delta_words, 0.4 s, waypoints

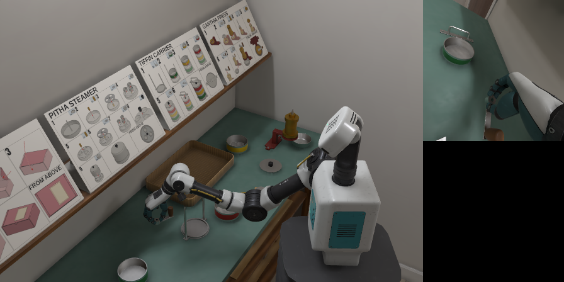R -221 1351 1405, -1 100 0, -95 -1 -31, 14, tips 15 31 124, 24 59 125, 6 62 125, -10 41 57, -22 41 51. Base. Camera 1457, 0 57 82, 100 0 0

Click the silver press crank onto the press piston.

R right 51 up 46 away 36 ccw 13 close 14t502523491i498490497m500489495r500501499l500501499 B500500500
